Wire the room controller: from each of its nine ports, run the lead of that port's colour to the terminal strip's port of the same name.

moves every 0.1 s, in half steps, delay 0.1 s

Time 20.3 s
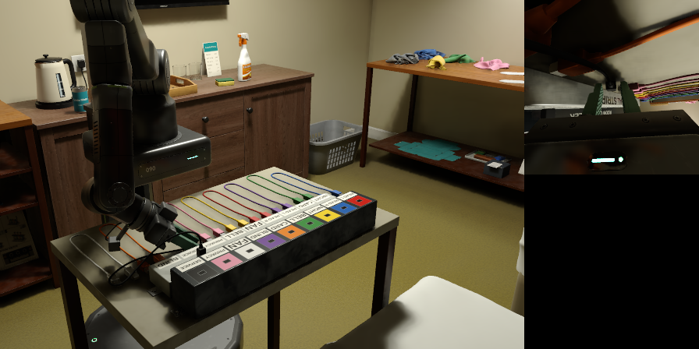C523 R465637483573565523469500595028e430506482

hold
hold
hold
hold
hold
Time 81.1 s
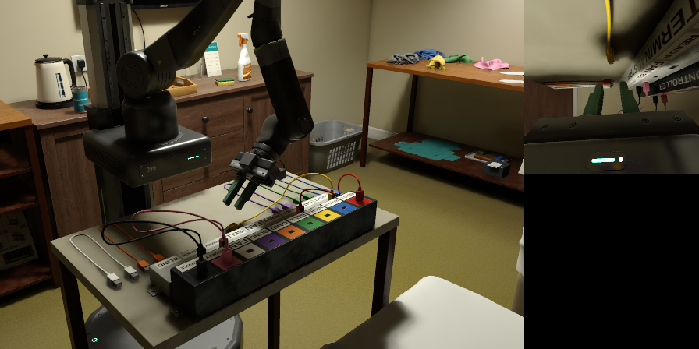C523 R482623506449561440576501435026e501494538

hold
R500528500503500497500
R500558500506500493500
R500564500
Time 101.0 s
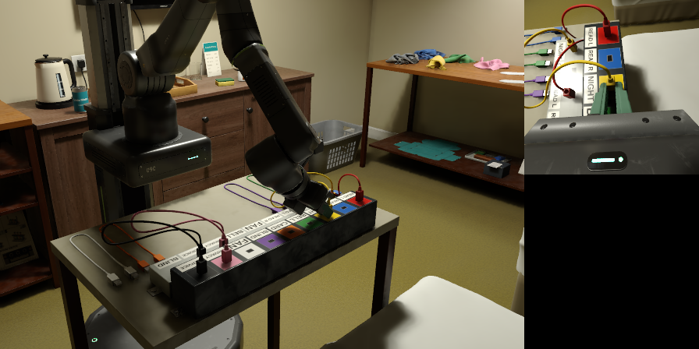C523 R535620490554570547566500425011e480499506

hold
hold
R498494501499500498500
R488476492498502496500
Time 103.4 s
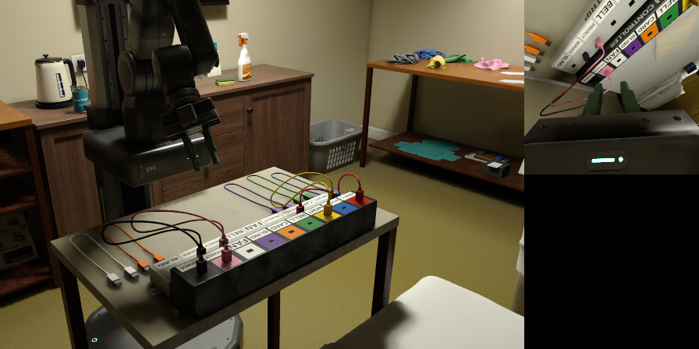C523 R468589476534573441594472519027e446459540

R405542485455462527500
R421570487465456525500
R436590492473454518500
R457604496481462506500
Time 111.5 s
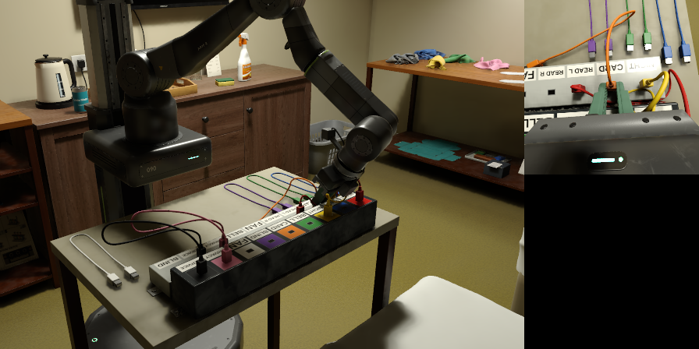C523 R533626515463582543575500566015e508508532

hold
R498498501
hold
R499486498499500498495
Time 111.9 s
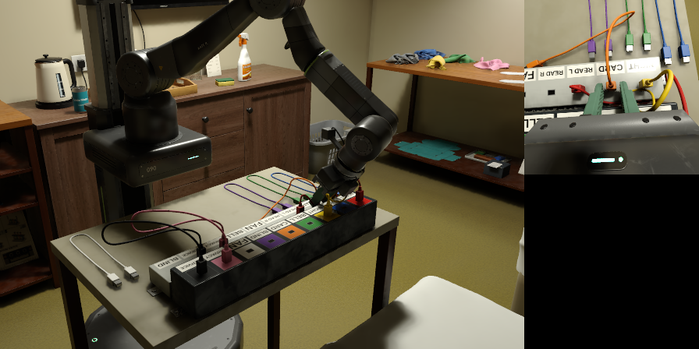C523 R533626515463582543575500566026e508508532

R502466495498500494500
R505438491495502489500
R506410493495506483500
R503394497497514471500
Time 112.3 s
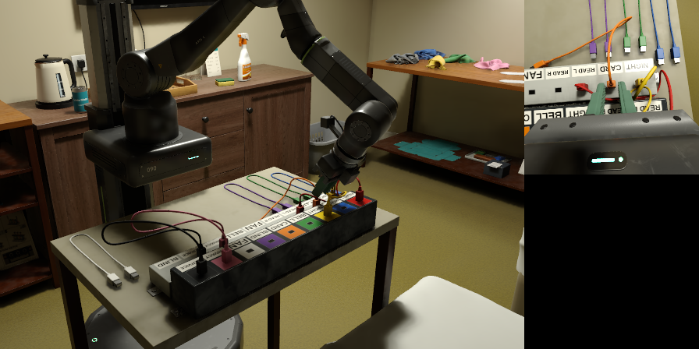C523 R534614514470586541576496564021e502498534

R497390499497524456500
R488400498498534449500
R476412499498540449500
R463440500499544455500
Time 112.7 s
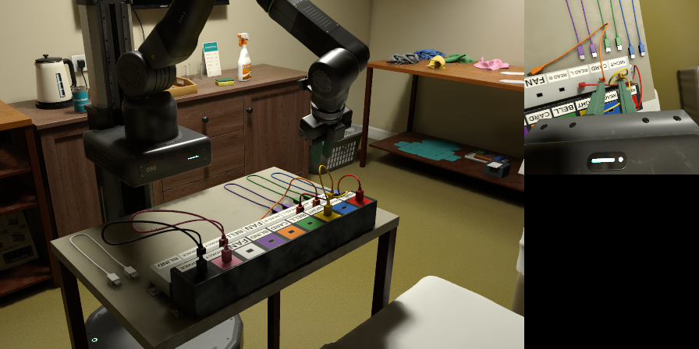C523 R532593513510591541583469546021e480475538

R452470500497548462500
R447490498496550469500
R447498498494552474500
R448498500489554479500
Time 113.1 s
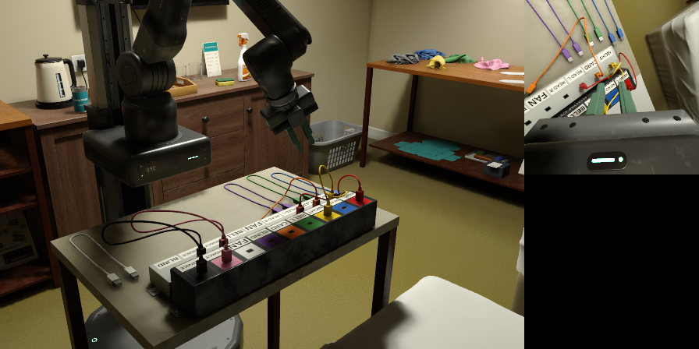C523 R522589513545585527585449516021e462464542

R446498501482554482500
R445498499473552487500
R445500497463550494500
R445500499453542502500
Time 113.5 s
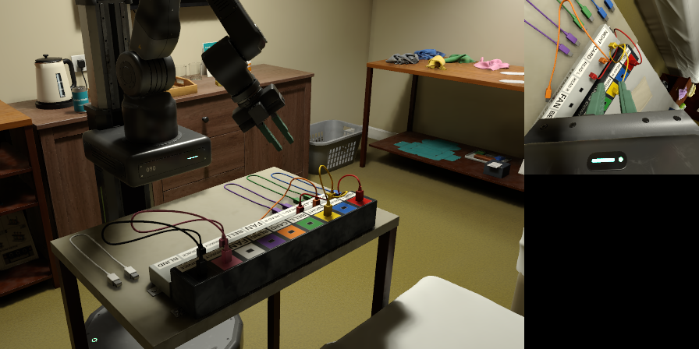C523 R511589512558581491581442494021e451457552

R444500500446530512500
R445498497443524519500
R446500494442522522500
R444500495450524525500
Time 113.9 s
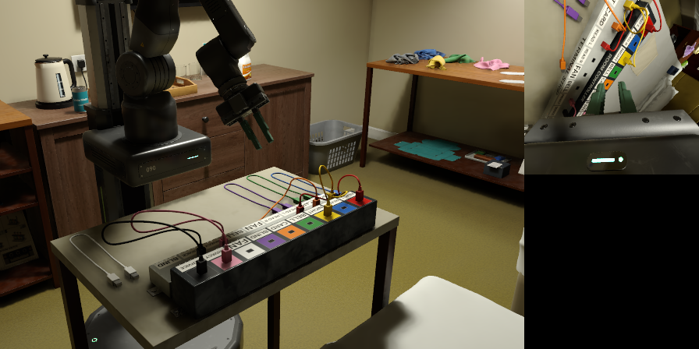C523 R499589512543574449587450500021e452455561

R445498497460530528500
R442510496470538532500
R443530498480542536500
R448558496491546545500
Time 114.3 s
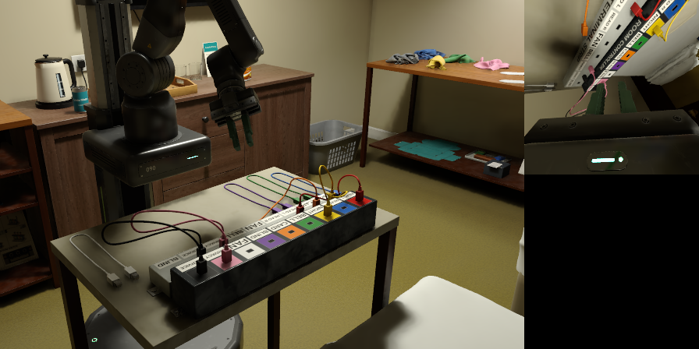C523 R487591512510566425594470486021e465460561

R458588494497550551500
R480608484502548547500
R510616468504538531500
R531600455502526514500
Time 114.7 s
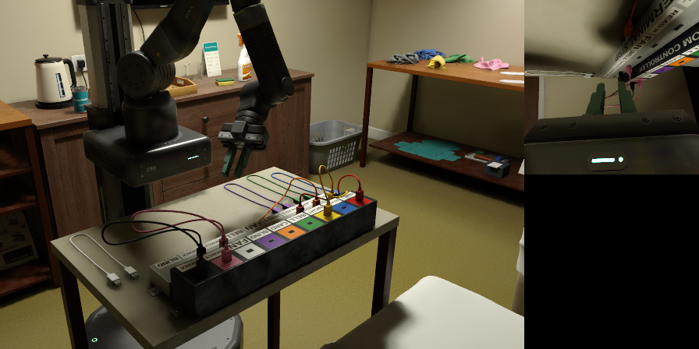C523 R483613508465562430590500455021e495482547

R538572452501516502500
R530540464498508496500
R514514481
hold
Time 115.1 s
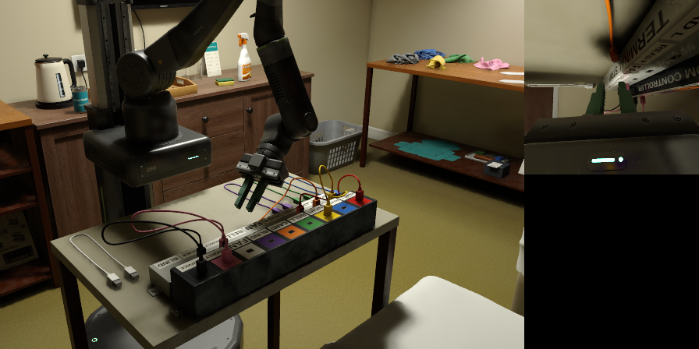C523 R489623500459561432586501448021e502494539

R498498501501500497500
hold
hold
R510530513499490498493
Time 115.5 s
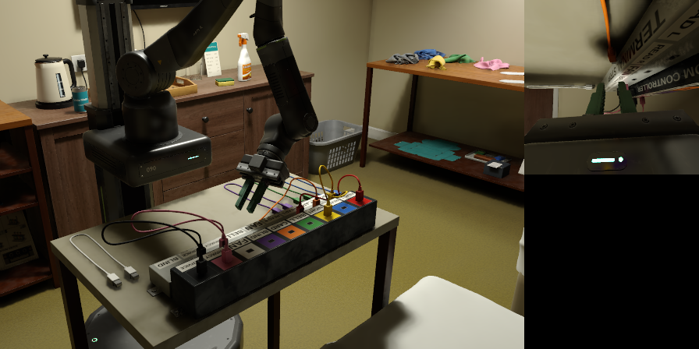C523 R489623501459562433585500448021e501493539

R520558522499482498500
R516564517500486500500
R505552507
R498532501
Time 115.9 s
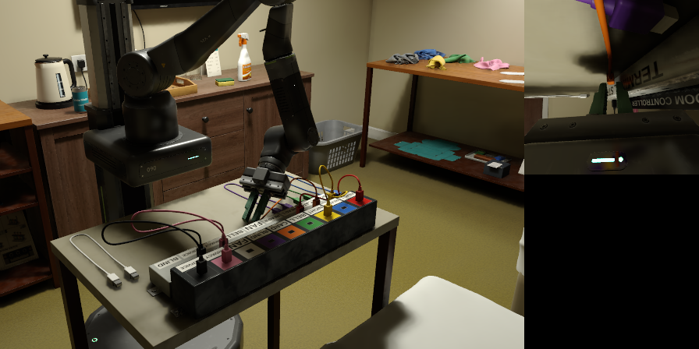C523 R492635504465562429590500456014e510505541

R496512502
hold
hold
hold
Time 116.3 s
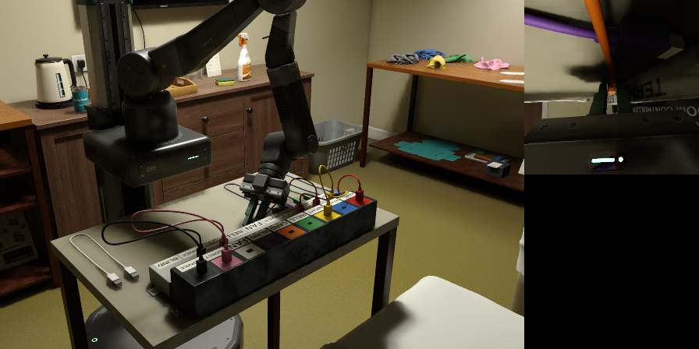C523 R492637504465562429590500456014e511506541

R497498499500500500486
hold
hold
hold
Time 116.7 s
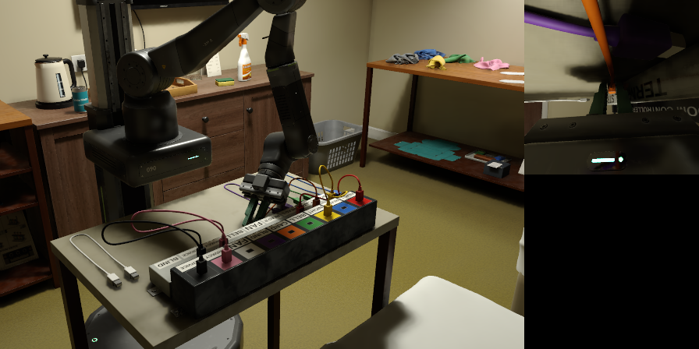C523 R492637504465562429590500456005e511506541

R498500501
hold
hold
hold
R490498508
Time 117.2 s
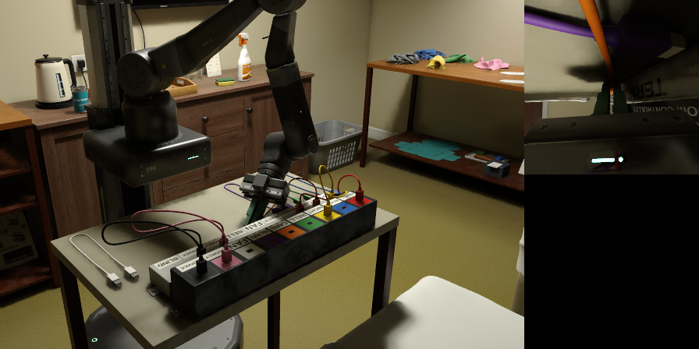C523 R492637504465561429590500455005e511507541

R484496518
R479496522
R480498519500500500513
R486500512
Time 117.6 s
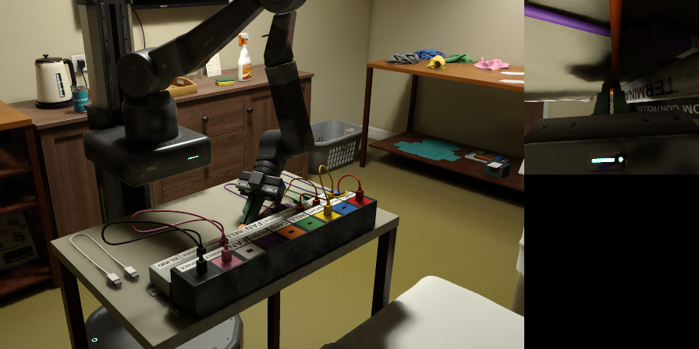C523 R489637507465562429590500456005e512506543

hold
hold
R498496501500500500507
R498486501
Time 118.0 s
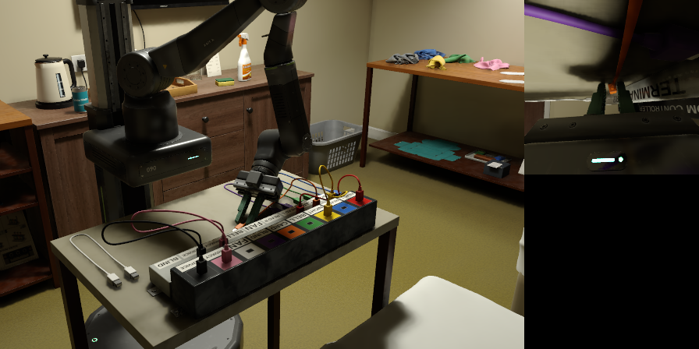C523 R488637508465562429590500456025e512506544

R497472499
R495460493501500497500
R492454486503500497500
R490456482504500498500
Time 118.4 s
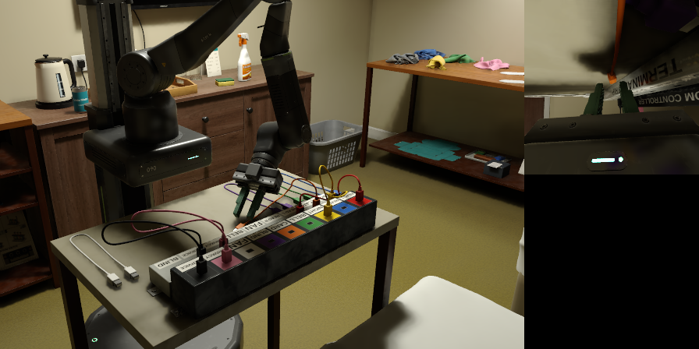C523 R488629507466563430590499456025e507498543

R493462483504500498500
R496474491
R496486495
R497494499
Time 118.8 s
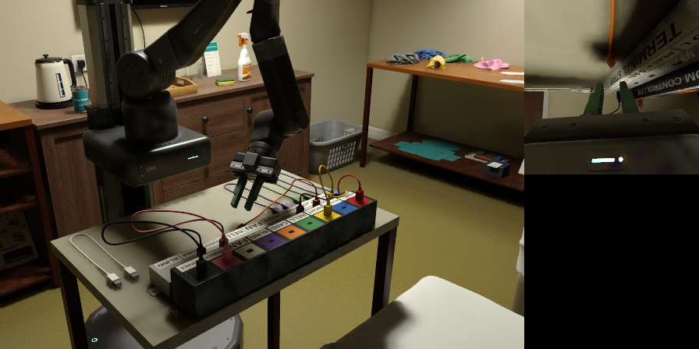C523 R487624504466564431590500456025e501492542

hold
R498498501
hold
R497500499500500500505
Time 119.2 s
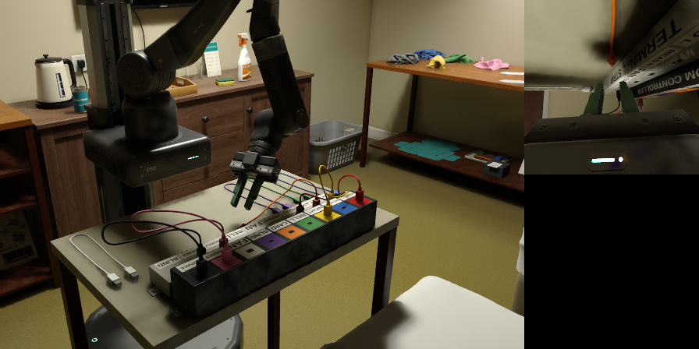C523 R487623504466564431590500456025e501491542

R497502499504498509500
R499508498509494522500
R501514497516490532500
R500516496517488541500
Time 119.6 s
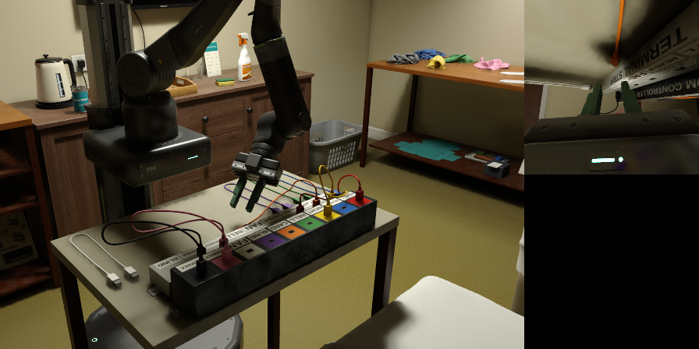C523 R487625504460563433590515460030e502494540

R500520496517490541500
R501524497514492533500
R499532498508494520500
R497538499
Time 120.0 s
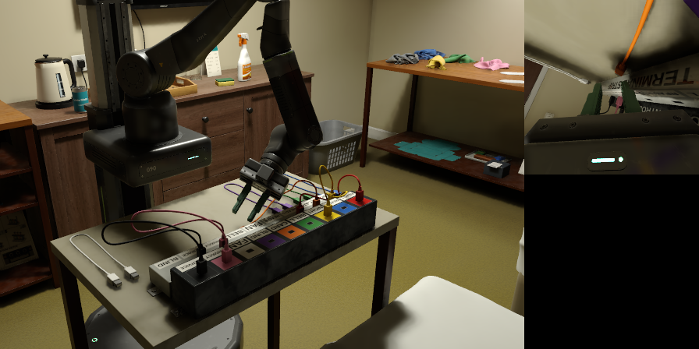C523 R488631503449558437586540469030e507502537

R497530499
R500516500501500497471
hold
R496516500
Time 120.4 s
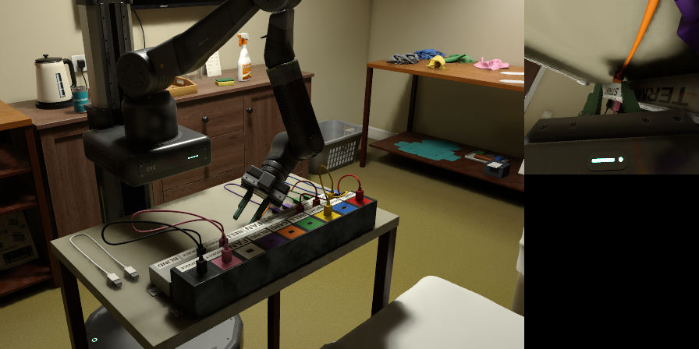C523 R489633503450558436586540469029e509505537

hold
hold
hold
hold
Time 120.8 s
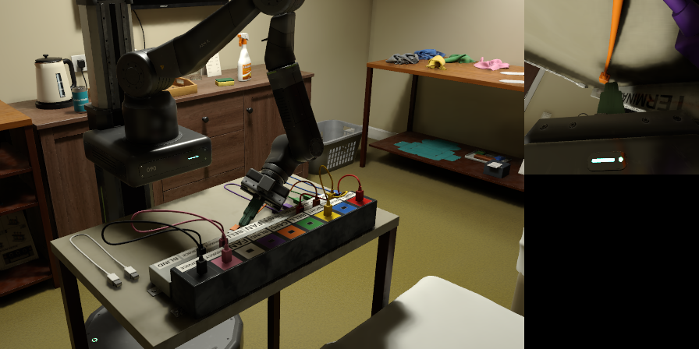C523 R488635503450559437586541469000e509507536

hold
R498498501500500500528
hold
hold
hold
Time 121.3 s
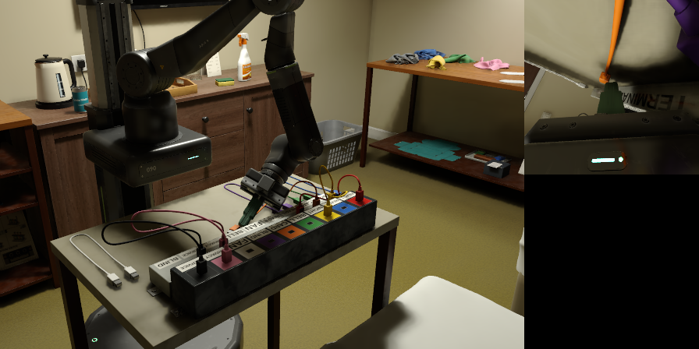C523 R488635503449559437586541469003e509506536

hold
hold
R498492501
R498478501
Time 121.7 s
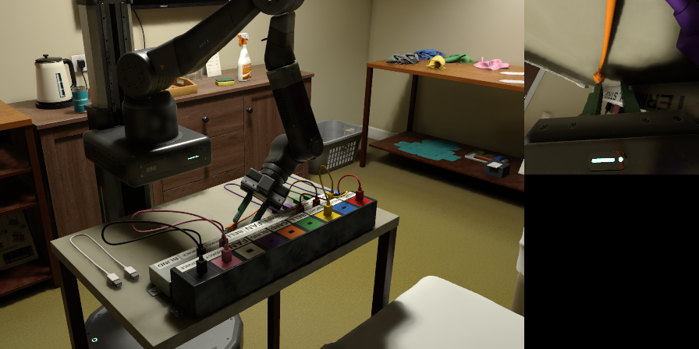C523 R488635503449559437586541469028e509506536

R498462501
R497446499
R497444499
R498456501
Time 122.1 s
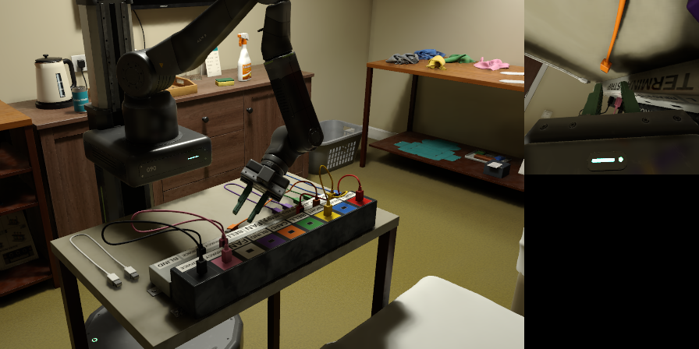C523 R488626503450559437586541469028e504497538

R498472501
hold
hold
hold
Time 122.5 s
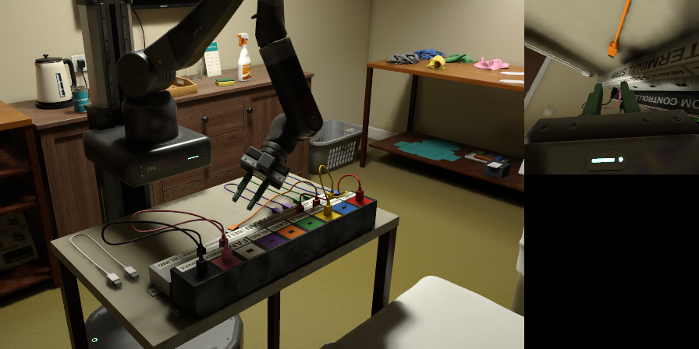C523 R488621503449559437586541469028e502494539

R498498501
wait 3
R498498501
hold
hold
R493506503493506488500
R486514504487512475500
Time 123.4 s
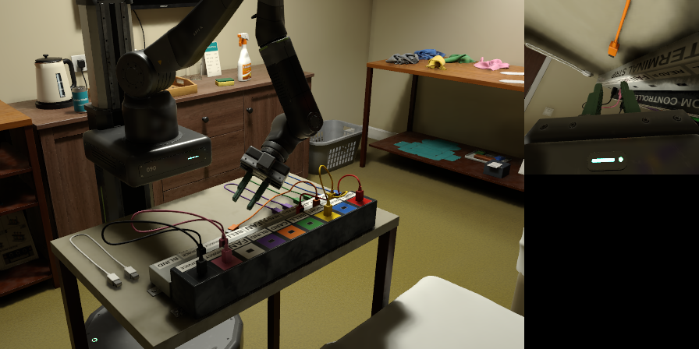C523 R487622503451559436587534465028e502494539

R481522506482516466500
R478526505479520459500
R481532506482518462500
R484536504485514469500
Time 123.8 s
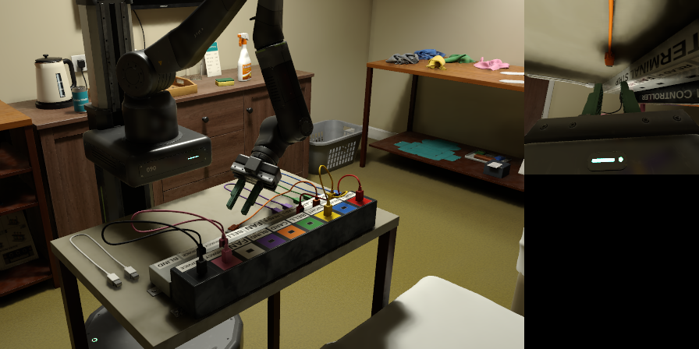C523 R484627504458562434588508452028e503496539

R491546504490508482500
R496552502
R500538500
R498516501500500500472
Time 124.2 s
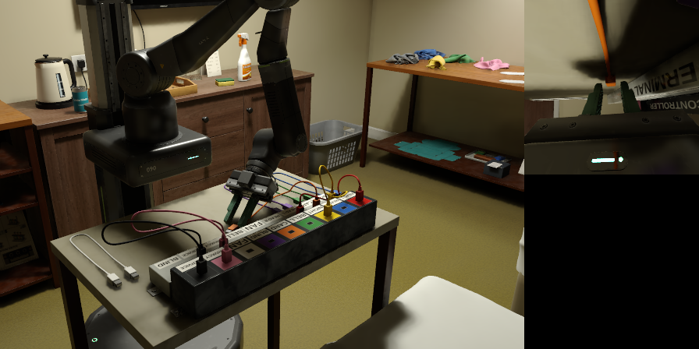C523 R483637504460563433586500449028e509506537

hold
hold
hold
hold
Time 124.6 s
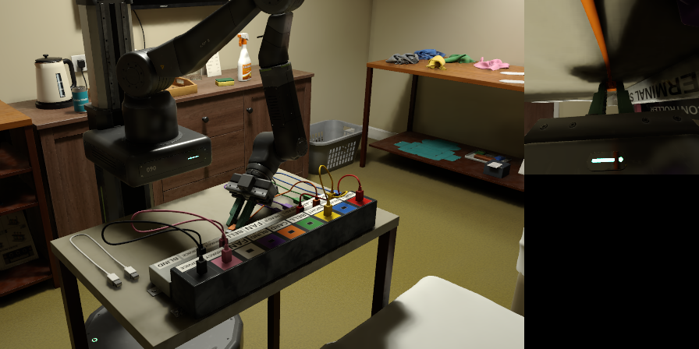C523 R483637504460563433586500449015e510506537

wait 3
R473476529503494507500
R451450553505488511500
R450420556504482505500
R462402540503480492500
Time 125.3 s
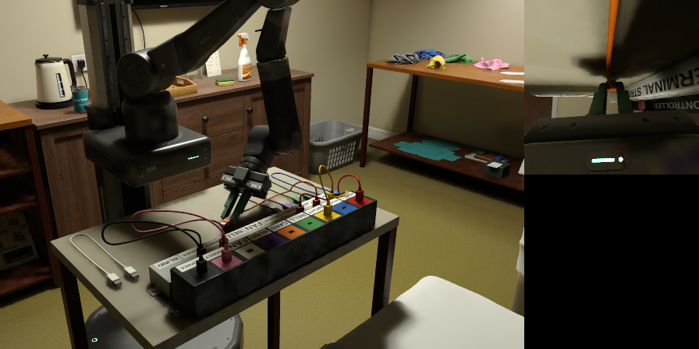C523 R477630511462562432589505455015e507497545

R480394519506474474500
R497394503509470459500
R511394489511470448500
R521400478513474443500
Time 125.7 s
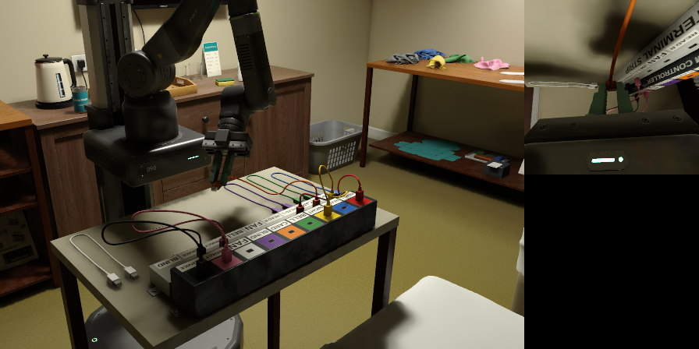C523 R474608515491571430595486473015e478468554

R528426469519480447500
R535456464528488452500
R538482460538494460500
R540494462546496464500
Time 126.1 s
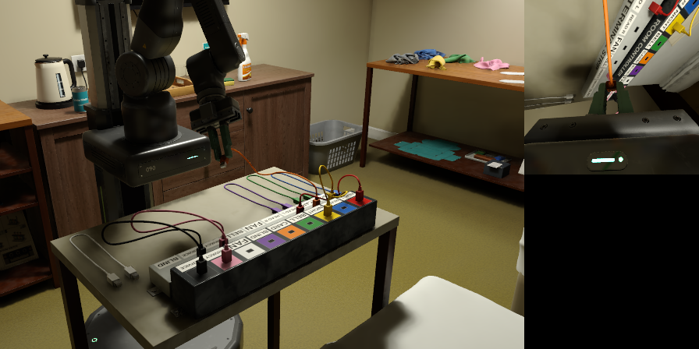C523 R481595508527579445587455479015e450456555

R542498461551494466500
R540498462551486472500
R539498464546472481500
R539498464538458486500
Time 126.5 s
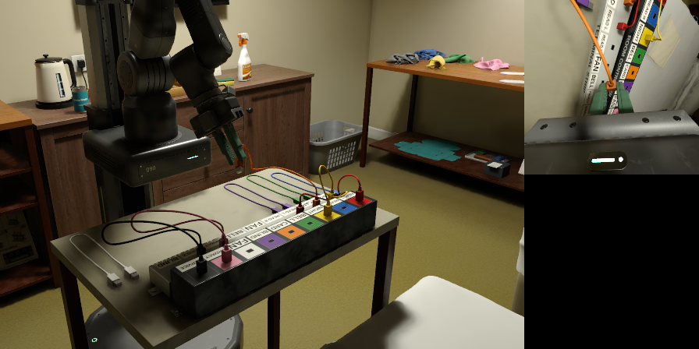C523 R489594500548585477578447467015e447458544

R539498464530448494500
R537498465524444501500
R537500465518442508500
R537500465514442512500
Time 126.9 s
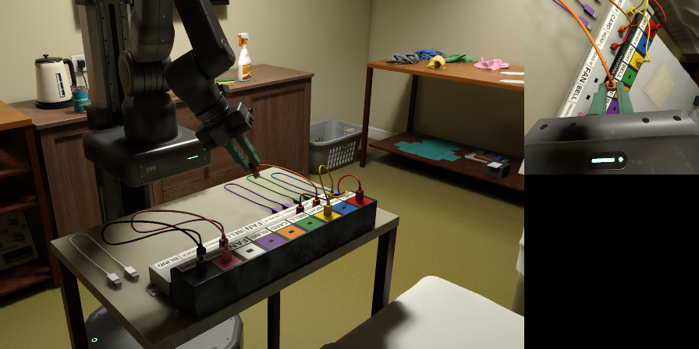C523 R497594491551584515586450487015e453466529

R537500465511444517500
R536500466508446520500
R536500466506446524500
R535498464504448526500
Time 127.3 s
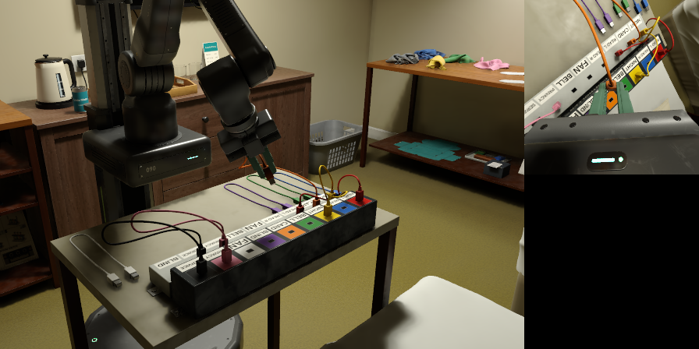C523 R506594482524588541590464525015e465477519

R535498464504450531500
R533502465501454534500
R531516470502458540500
R524532475505462543500
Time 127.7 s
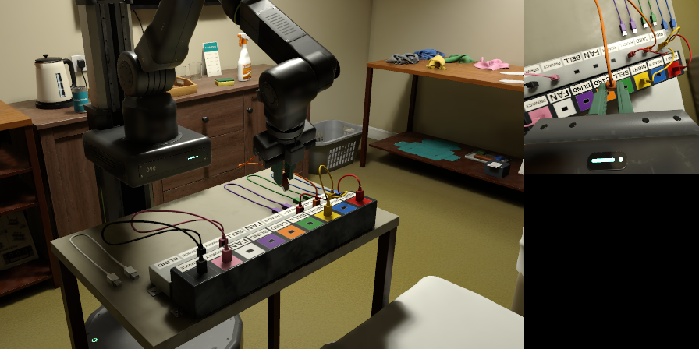C523 R512595475491589545584482552015e481492514

R514558486507472538500
R504576494508484529500
R498566501507492517500
R496546502503498507500
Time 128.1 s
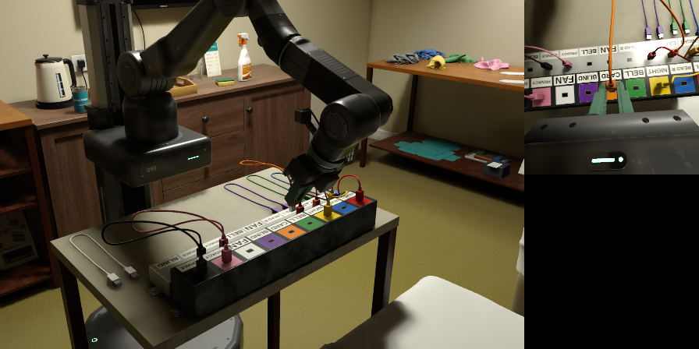C523 R515609472460579546575500566015e494512509

R496520502501500502500
hold
hold
R499500503
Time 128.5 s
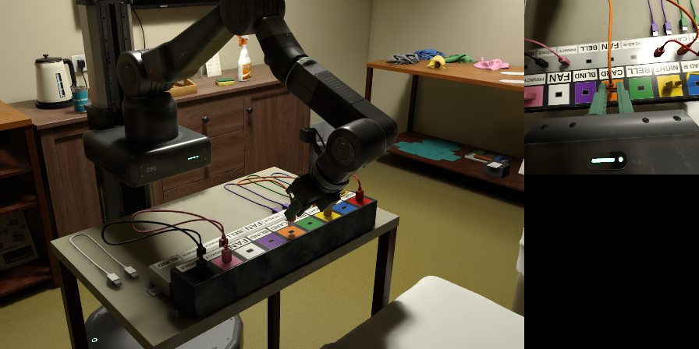C523 R515612472459579546575500566015e495514509

hold
R499508503
R498516501
R498520501
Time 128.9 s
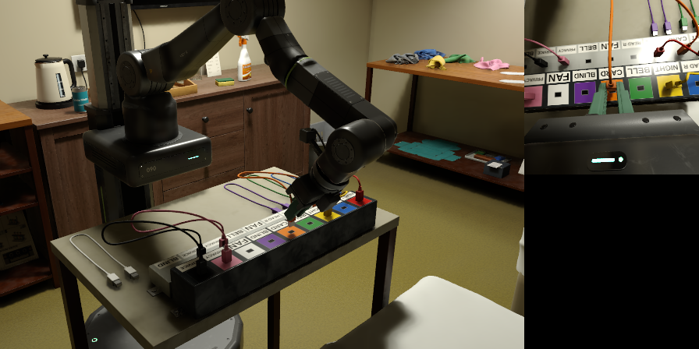C523 R515613472459579546575500566015e496515508

R498520501
R499520503
R499524503
R499530503
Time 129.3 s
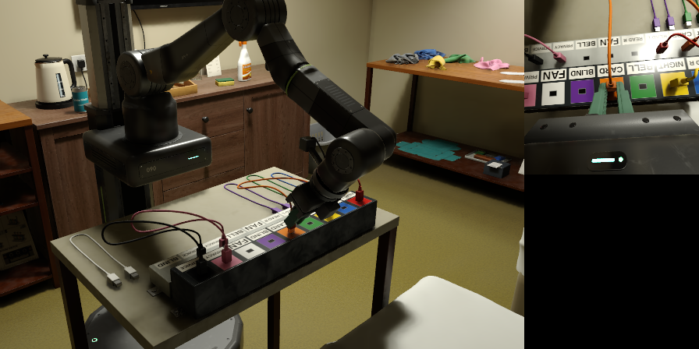C523 R515617472459579546575500566015e496518508

R499532503
R499532503
R497524503498500496500
R497512503
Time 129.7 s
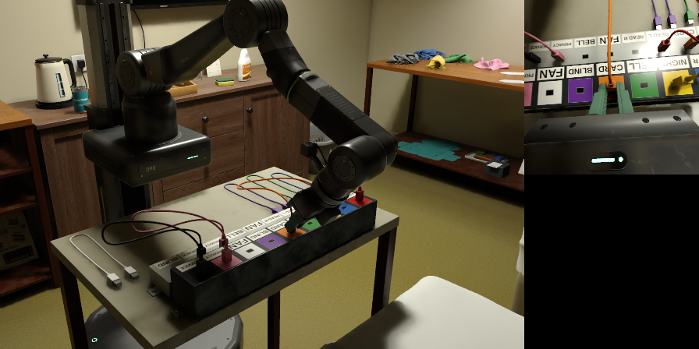C523 R515619472458577547575500566015e497521507

R497500503
R497498503
hold
hold
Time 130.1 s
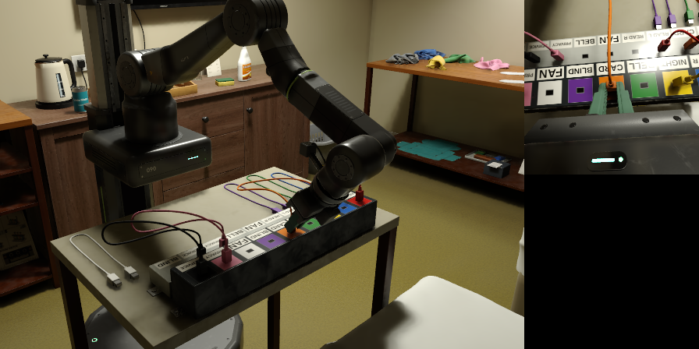C523 R515619472459579546575500566015e496519507

R499498503500500500513
hold
hold
hold
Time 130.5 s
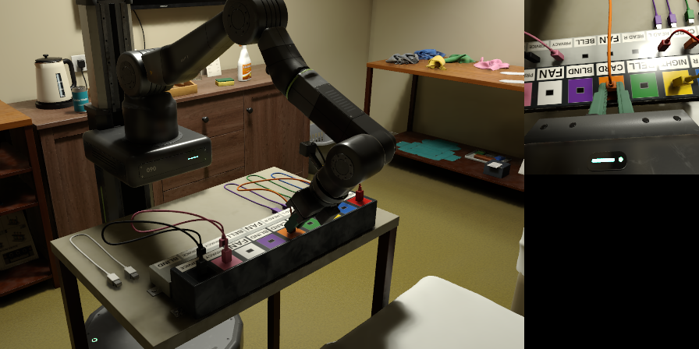C523 R515619472459579546575500566028e497518507

R503488497498500496500
R512468486495500493500
R516440480489498489500
R514414481480496484500
